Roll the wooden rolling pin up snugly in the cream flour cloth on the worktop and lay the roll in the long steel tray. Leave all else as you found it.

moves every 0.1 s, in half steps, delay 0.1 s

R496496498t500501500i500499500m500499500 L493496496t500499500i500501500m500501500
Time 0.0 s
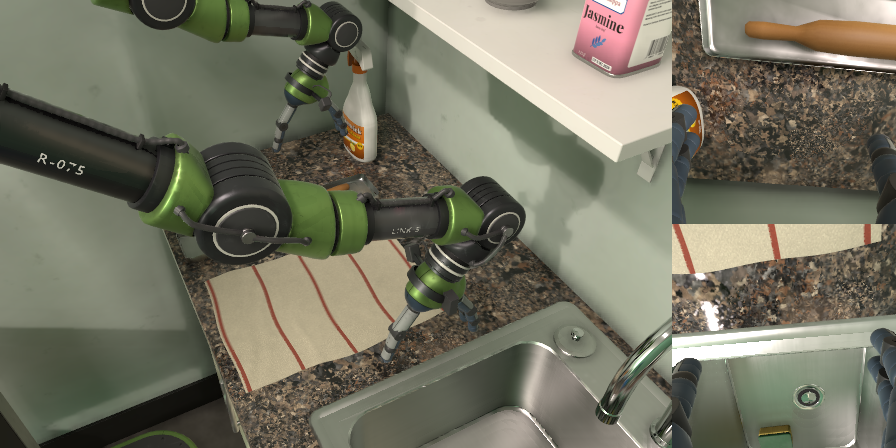C542 R529686394500600500590500544126t500425646i512574647m488574647e468600373 L479676516500600500410500456126t500575645i512426647m488426647e424586486

R507500504501506494500t500509500i500491500m500491500 L498500499505496496500t500491500i500509500m500509500
R523502512502514483500t500512500i500488500m500488500 L504504500509488487500t500488500i500512500m500512500
R531504518502526474500t500511500i500489500m500489500 L505510498513478484500t500489500i500511500m500511500
R529504522500536470500t500510499i500490499m500490499 L502514496513468484500t500489500i500511500m500511500
R523502521500546470500t500511500i500489500m500489500 L498514495513460489500t500489500i500511500m500511500
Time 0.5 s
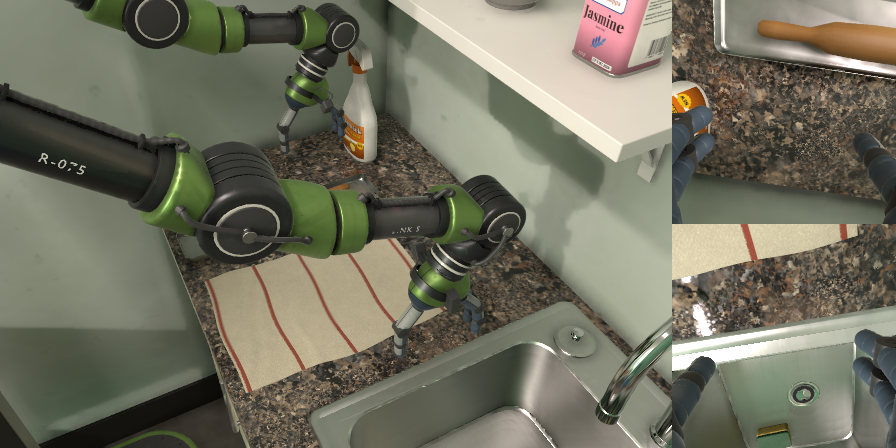C542 R533687395508600500593493537106t500438646i512561647m488561647e468600373 L480678516505600505413507450107t500563646i512439647m488439647e420593484

R517502520500554470500t500511500i500489500m500489500 L497514492512454490500t500489500i500511500m500511500
R517500520501564471500t500512500i500488500m500488500 L498514490510448489500t500489500i500511500m500511500
R516500522504570471500t500511500i500489500m500489500 L499516488511444488500t500489500i500511500m500511500
R514500525507578470500t500511500i500489500m500489500 L498516487510438485500t500489500i500511500m500511500
R507500529510584472500t500511500i500488500m500488500 L493518483508436484500t500489500i500511500m500511500
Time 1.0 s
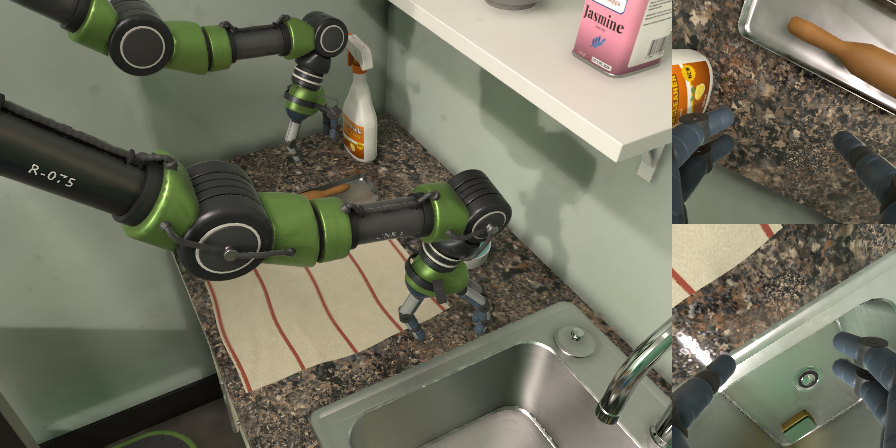C542 R537687399524597494597476505075t500453646i512546647m488546647e463606372 L481680515509599514431516429077t500548646i512454647m488454647e413602480

R503502533515590476500t500504500i500497500m500497500 L486518475505432487500t500498500i500502500m500502500
R498502535518592482500t500512498i500491499m500491499 L476518467500430487500t500489498i500508499m500508499
R491504538520594488500t500503499i500498499m500498499 L469516459497430489500t500498500i500501500m500501500
R484506539523596494500t500511498i500490499m500490499 L462518453491430491500t500489498i500509499m500509499
R478508543525594500500t500498501i500500501m500500501 L456516445488432493500t500499500i500501500m500501500
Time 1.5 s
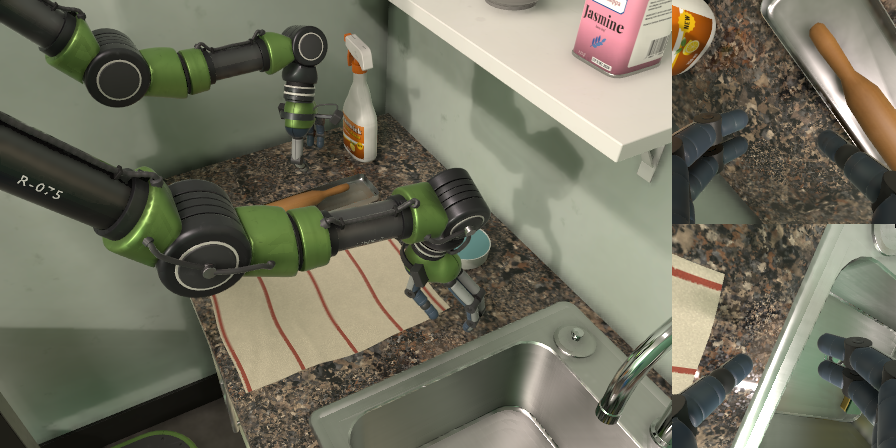C542 R539688406532593484575465444050t500467645i512534646m488534646e456612371 L478684510509597521475523406054t500535645i512464647m488464647e403613475

R471508546529592506500i500501501m500501501 L451514438484434496500t500501500i500501500m500501500
R467508550530588511500 L448510435483438498500
R464506551530582516500 L448508432480442499500
R462504550529574518500 L449504433479446500500
R462504548528568519500 L452500436479452500500
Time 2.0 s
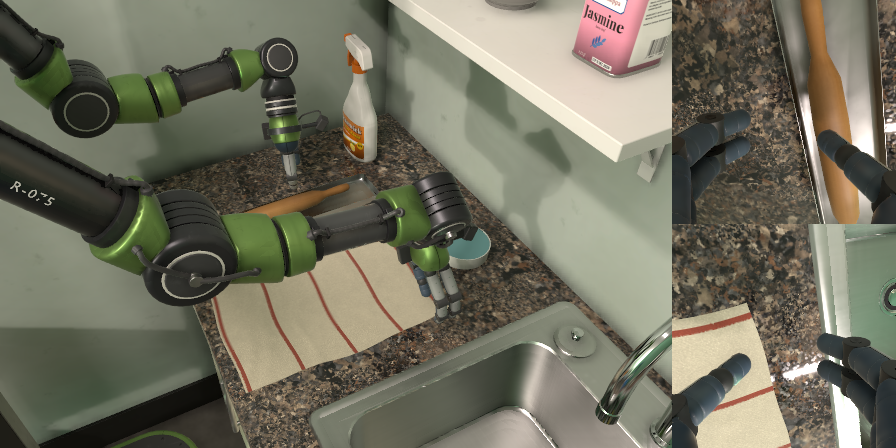C542 R533690415517597486530481407051t500465646i512534647m488534647e452615371 L469687499503599514517513402051t500535645i512466646m488466646e389623467

R463504544526558518500 L459496445481458501500
R471502539523550517500 L465494450481466501500
R474500532518538514500 L473492461486474502500
R481500524514528512500 L479494471488480501500
R488498514 L487494482
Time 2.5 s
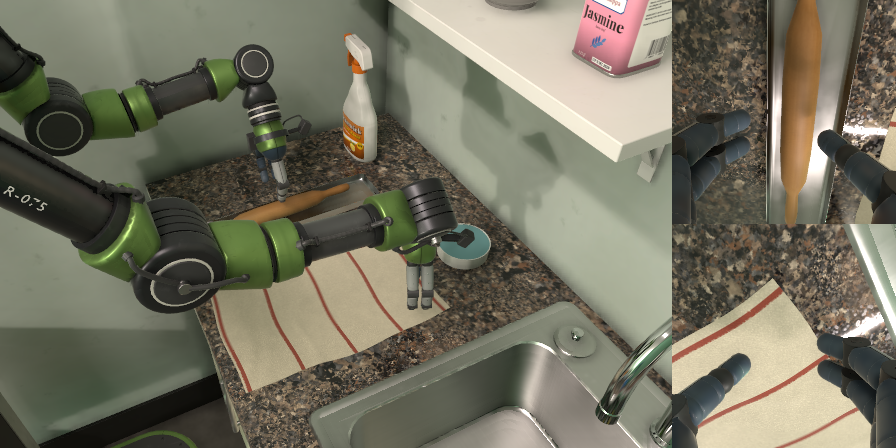C542 R527691424503600497496497400051t500465646i512534647m488534647e448617371 L462686488500600502541502409052t500535645i512466646m488466646e379628462

R492498507
R495498502502504501500
hold
R498498499
hold
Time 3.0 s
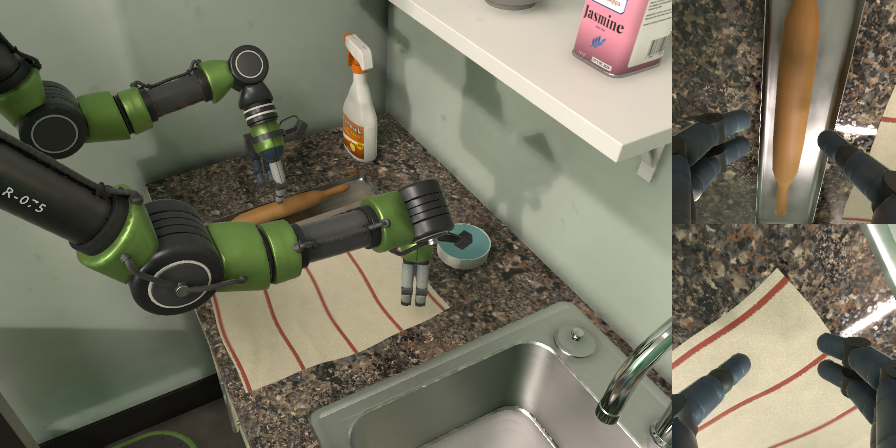C542 R526691425500600500491500400051t500465646i512534647m488534647e447618370 L461686487500600500544500410052t500535645i512466646m488466646e377629461

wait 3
R496496498 L496498498
hold
hold
R496498498
hold
hold
Rt500501500i500499500m500499500 L499500497502500501500t500499500i500501500m500501500
Rt500505500i500494500m500494500 L503508495511500506500t500498500
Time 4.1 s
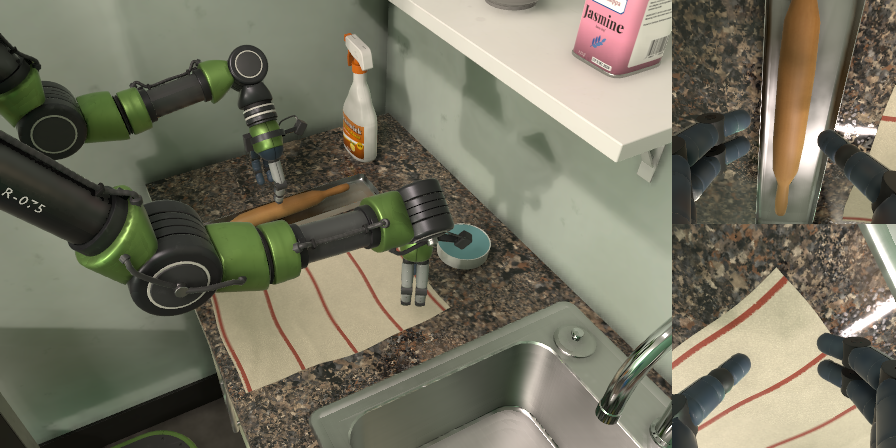C542 R526691425500600500491500400051t500465646i512534647m488534647e447618370 L461686487500600500544500410052t500535645i512466646m488466646e377629461

L507518490524498510500t500493499i500505499m500505499
Rt500505500i500494500m500494500 L511530488531498514500t500499500i500501500m500501500
Rt500505500i500495500m500495500 L511536488533498515500t500493499i500506499m500506499
Rt500505499i500496499m500496499 L507540490523500512500t500500501i500501501m500501501
Rt500503500i500498500m500498500 L504542493514500507500t500495500i500504500m500504500
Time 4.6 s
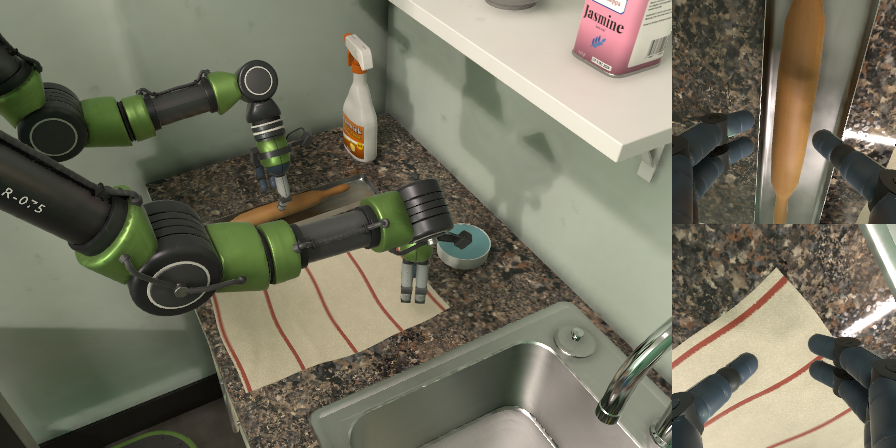C542 R526691425500600500491500400039t500471646i512527647m488527647e447618370 L462690486493599513545515412044t500531645i512469646m488469646e378628459

L499540497t500502501i500499501m500499501
L498536499t500497500i500504500m500504500
L496526500t500496500i500505500m500505500
L498518499
L498510499t500495500i500505500m500505500
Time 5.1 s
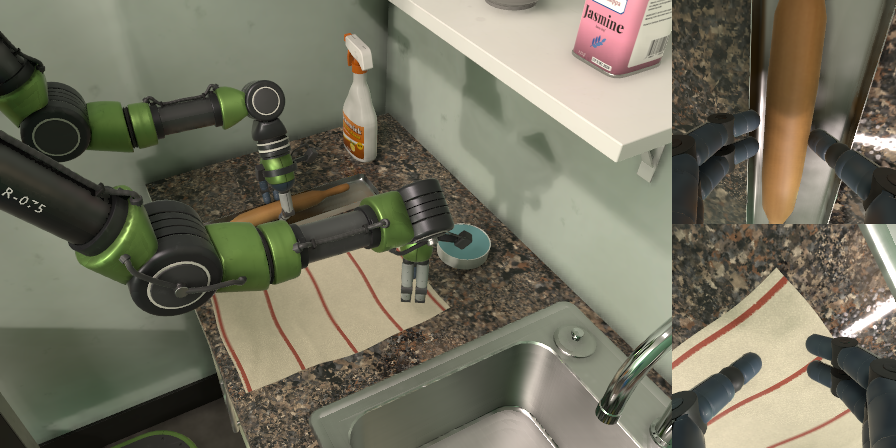C542 R526691425500600500491500400034t500474646i512525647m488525647e447618370 L463697485490598519544522413036t500527645i512473647m488473647e380628458

L498506499t500496500i500505500m500505500
Lt500501500i500505500m500501500
Lt500497499i500502499m500502499
Lt500491497i500506498m500507498
Lt500484495i500510497m500511497
Lt500484494i500512496m500512496
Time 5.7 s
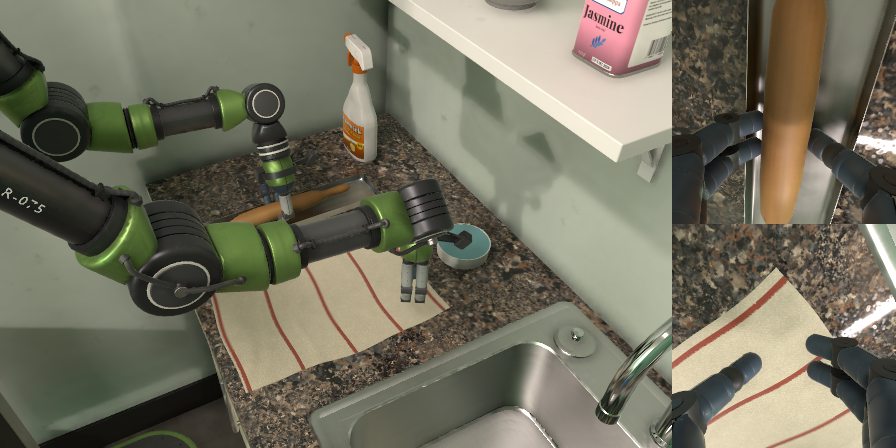C542 R526691425500600500491500400034t500474646i512525647m488525647e447618370 L463699485490598519544522413029t500524645i512478646m488477646e380628458

L498498499t500485495m500513496
L499488497
L499476493498500499500
L502458488496500498500
R499498497 L505446482496502495500
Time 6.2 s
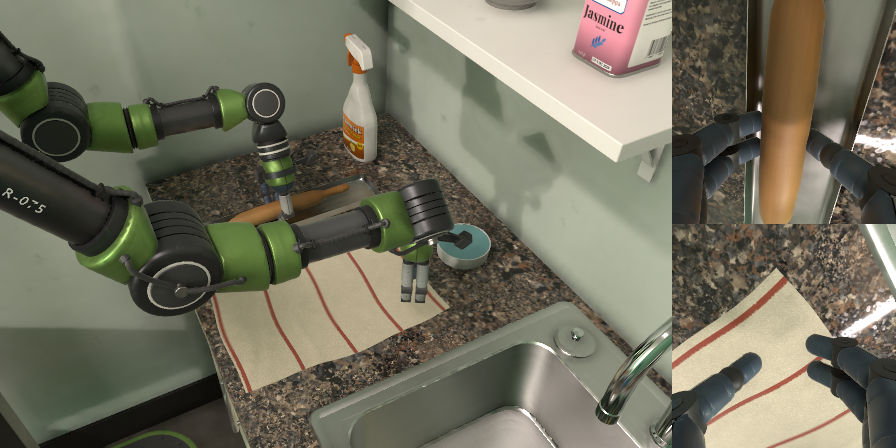C542 R526691425500600500491500400034t500474646i512525647m488525647e447618370 L463698485490598519544521413027t500522644i512478646m488477646e380628458

L508444477495502497500
R502496496 L512450473495502497500
L518466462493502496500
R504496497 L522480449493502496500
R504496497 L531492428491502495500
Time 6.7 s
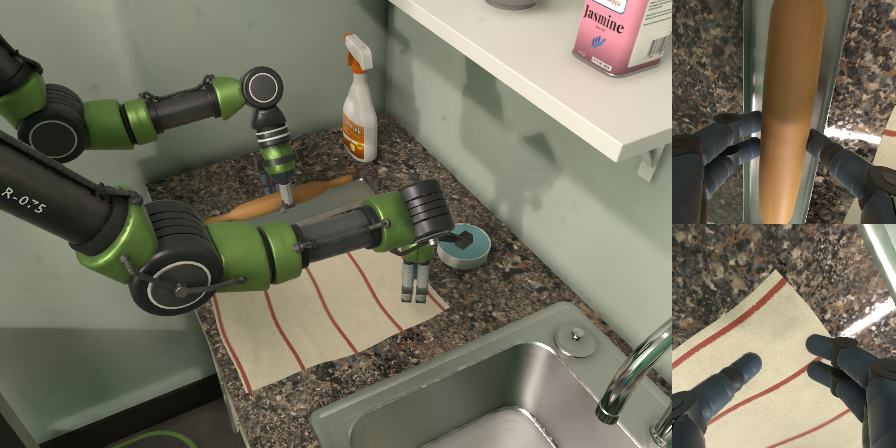C542 R526690425500600500491500400034t500474646i512525647m488525647e447618370 L465689481493598516543517412027t500522644i512478646m488477646e380628457

R505496496 L540498406489502494500
R505496496 L549500386488502493500
R505496496 L554502370488502493500
R505496496 L560500360486502493500
R505496496 L564502357488502493500
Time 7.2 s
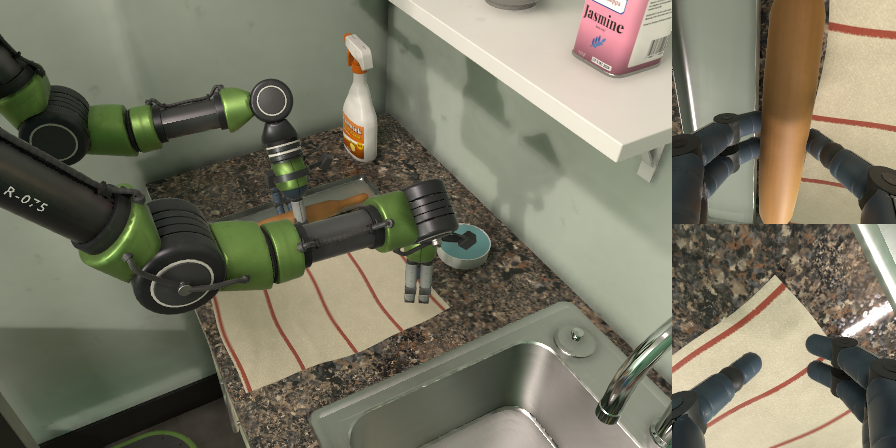C542 R527690424500600500491500400034t500474646i512525647m488525647e448617370 L472689466495599510543511410027t500522644i512478646m488477646e383628454

R505496496 L562502361488502493500
R505496496 L558502368489502494500
R504496497 L550502384491502495500
L543502401493500496500
R501496498 L533506420495500497500
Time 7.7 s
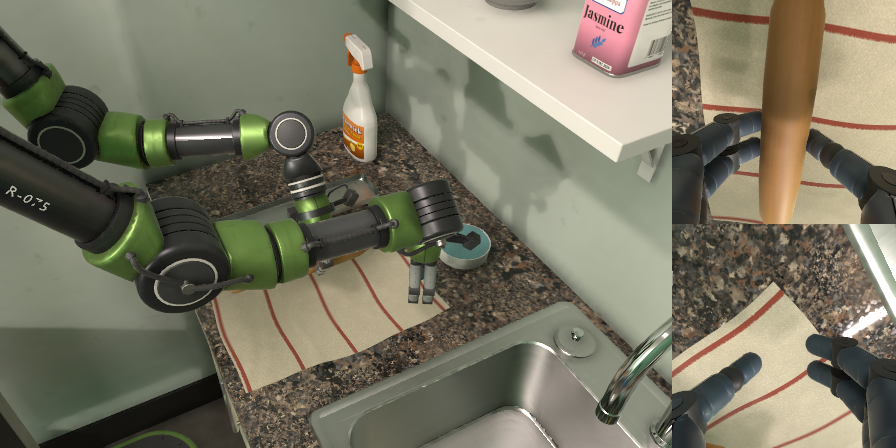C542 R529690424500600500491500400034t500474646i512525647m488525647e449616370 L484690439499600503542503409027t500522644i512478646m488477646e391624448

L526508437
L519508451
L513508466
L507504479
hold
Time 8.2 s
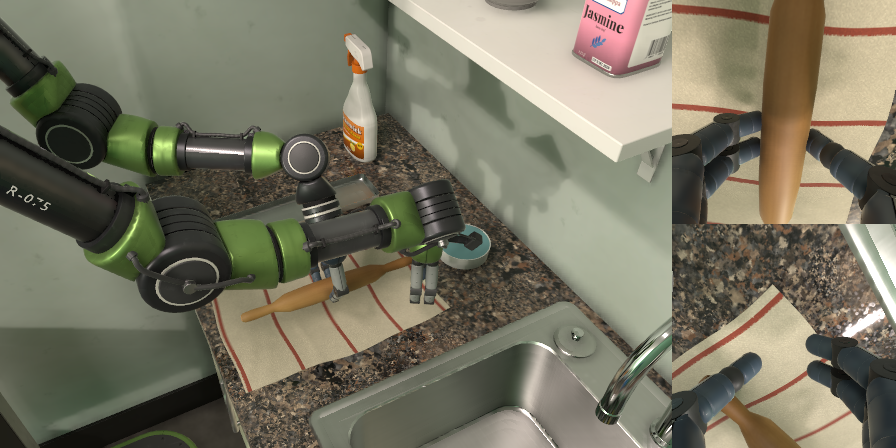C542 R529690423500600500491500400034t500474646i512525647m488525647e450616370 L490692424500600500542500409027t500522644i512478646m488477646e397621445

hold
L496498498
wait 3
L497498501
hold
R495498502
hold
hold
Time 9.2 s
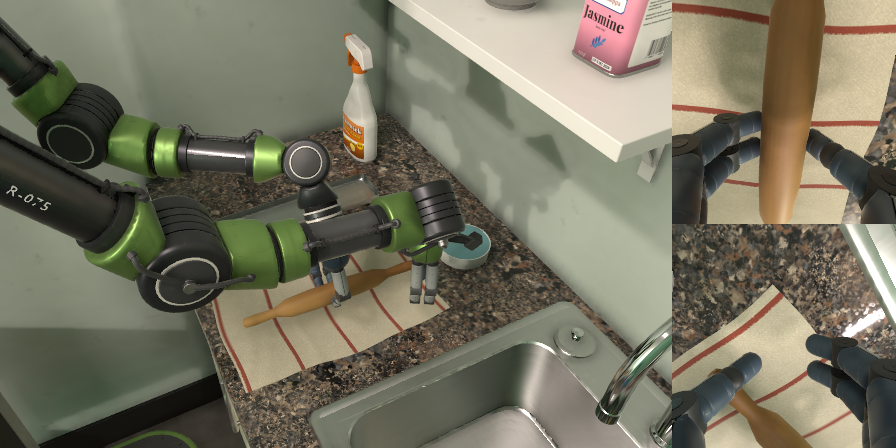C542 R529690423500600500491500400034t500474646i512525647m488525647e450616370 L491692423500600500542500409027t500522644i512478646m488477646e398621444

R497498501
hold
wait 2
R497508501e504508502 L497508501e504508500
R496524500e504524502 L497522501e504524500
R496540500e504540502 L497538501e504540500
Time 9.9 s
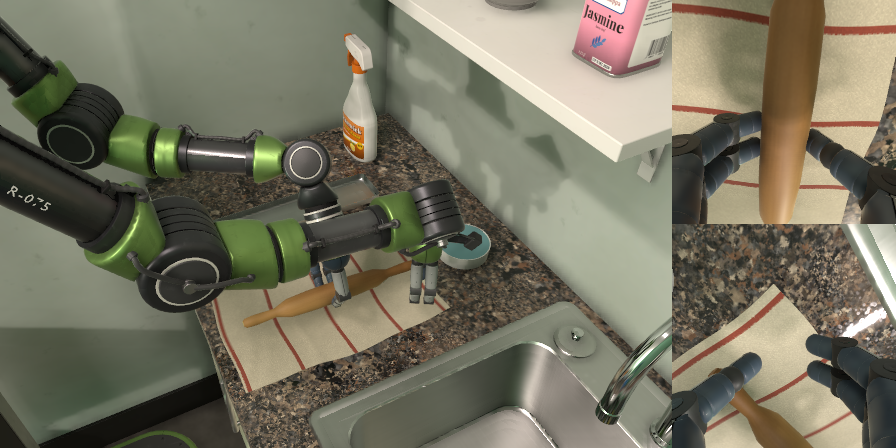C542 R529690423500600500491500400034t500474646i512525647m488525647e450616370 L491693423500600500542500409027t500522644i512478646m488477646e398621444

R497544501e504544502 L497544501e504546500
R498536499e504536502 L498536499e504538500
hold
hold
L496500500
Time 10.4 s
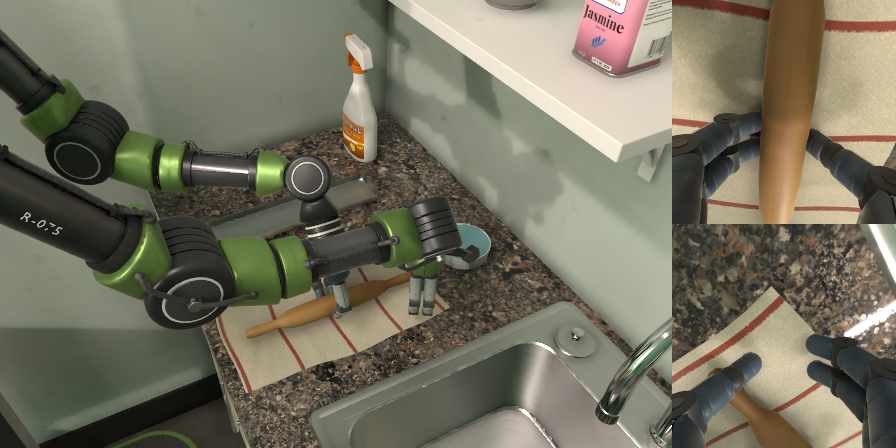C542 R529697423500600500491500400034t500474646i512525647m488525647e450624370 L491700423500600500542500409027t500522644i512478646m488477646e398629444

R496498500
hold
hold
Lt500489497i500511497m500511497
Lt500496499i500504499m500504499
Lt500501500i500499500m500499500
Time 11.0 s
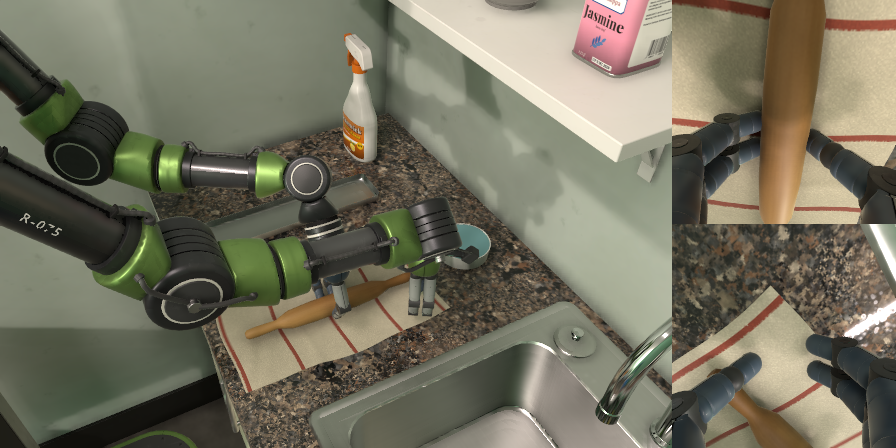C542 R529697423500600500491500400034t500474646i512525647m488525647e450624370 L491700423500600500542500409027t500522645i512478646m488477646e398629444

L497500501t500502500i500498500m500498500
Lt500502500i500497500m500496500
Lt500503500i500496500m500496500
Lt500505500i500495500m500495500
Lt500505500i500495500
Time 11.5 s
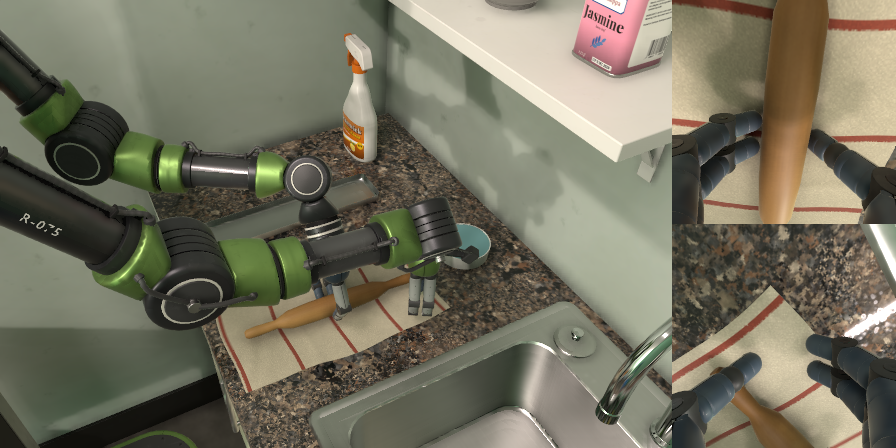C542 R529697423500600500491500400034t500474646i512525647m488525647e450624370 L491700423500600500542500409035t500526645i512474646m488473647e398629444

Li500497500
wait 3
L497496501
L496482500
L495464497
L491450495
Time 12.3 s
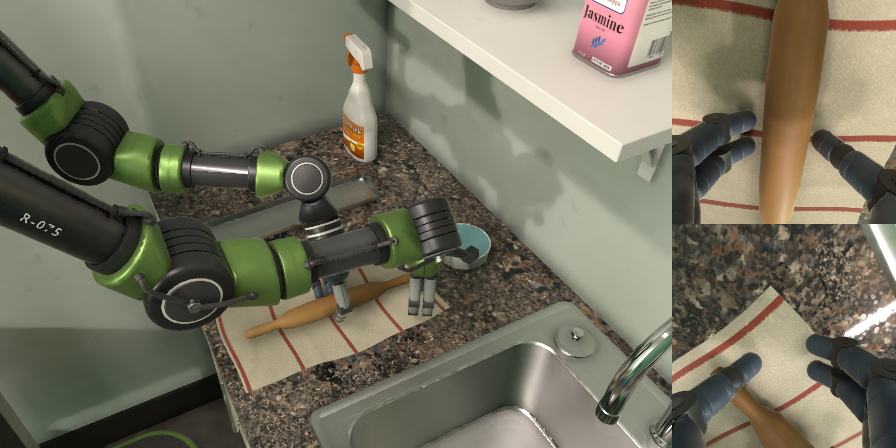C542 R529697423500600500491500400034t500474646i512525647m488525647e450624370 L491700423500600500542500409043t500530645i512470647m488470647e398629444

L489444492t500497500i500503500m500503500
L478456477500492500500t500498500i500502500m500502500
L464472461500482500500t500493499i500506499m500506499
L443490436500468500500t500500501i500501500m500501500
L426496416500456500500t500495499i500505499m500505499
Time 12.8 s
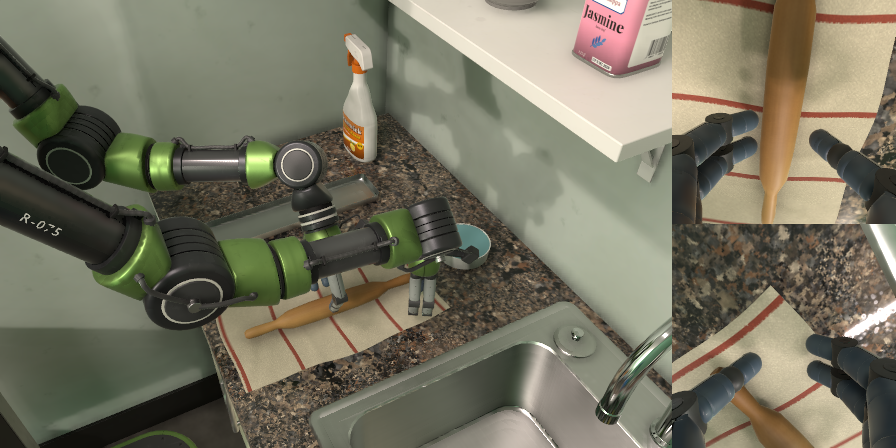C542 R529697423500600500491500400034t500474646i512525647m488525647e450624370 L489691421500600500543500410039t500528645i512472646m488472647e394631443

L418500407500450500500t500500501i500501501m500501501
L419500405500450500500t500496499i500503500m500503500
L428506417498456499500t500501501i500499501m500499501
L441514428498464499500i500499500
L450524440498470499500m500499500
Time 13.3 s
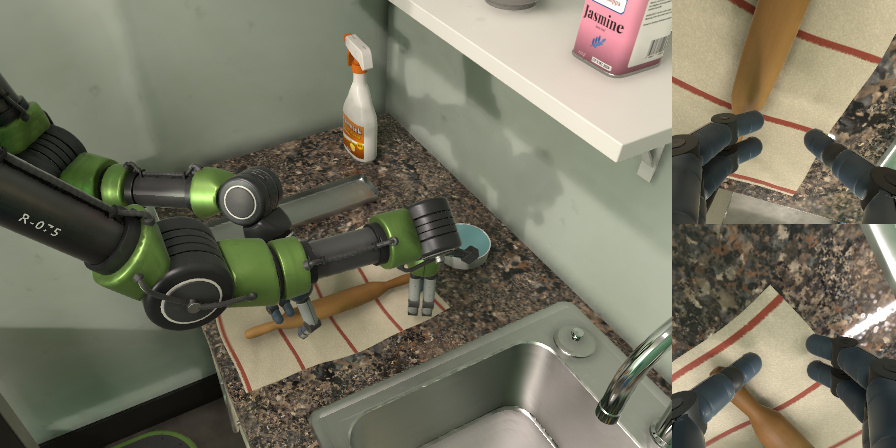C542 R529697423500600500491500400034t500474646i512525647m488525647e450624370 L476691405500600501567501426031t500524645i512476646m488476646e379637440

L460530447500474500500
L466530457500480500500
L474526468500486500500
L482516479
hold
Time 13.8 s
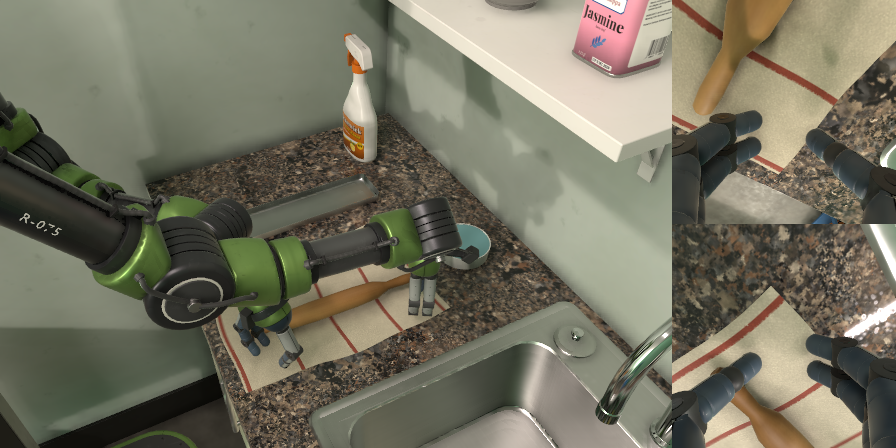C542 R529697423500600500491500400034t500474646i512525647m488525647e450624370 L467696394500600500580500440033t500526646i512475647m488475647e373638438

hold
L496500500500498500500
hold
L497498501
hold
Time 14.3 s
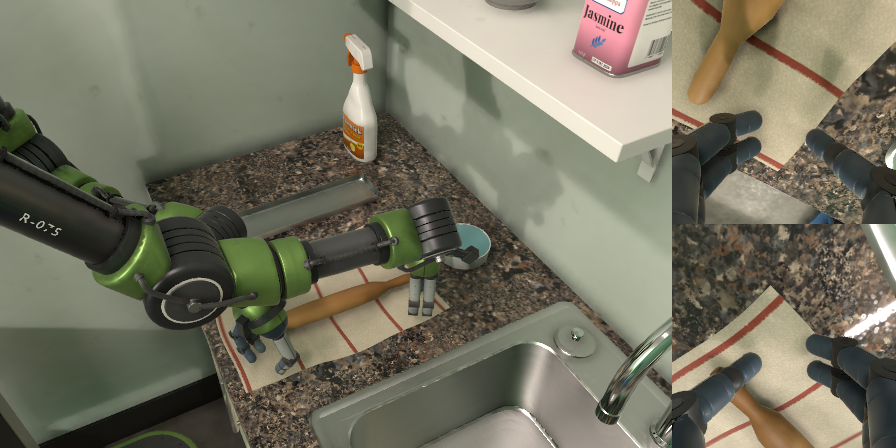C542 R529697423500600500491500400034t500474646i512525647m488525647e450624370 L466698393500600500581500442033t500526646i512475647m488475647e372638438

hold
R497502501 L497504501
R498508499500502500500 L498508504
R496512498 L498514504
R496516498 L497516505
R496516500 L496516503
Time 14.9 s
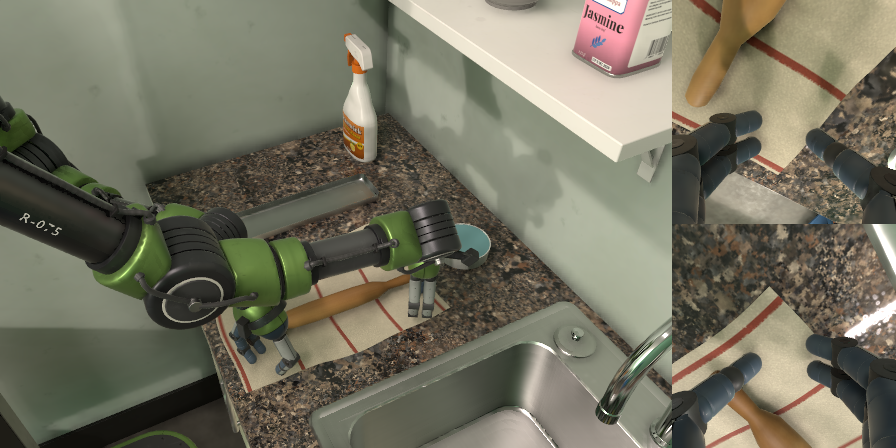C542 R529699423500600500490500400034t500474646i512525647m488525647e450624371 L466699393500600500581500442033t500526646i512475647m488475647e372638438

R497514501 L497514501
R497510501 L496512500
R497508501t500504500i500496500m500496500 L497510501t500496500i500503500m500503500
Rt500506500i500494500m500494500 Lt500494500i500505500m500505500
R495504502 L496508503
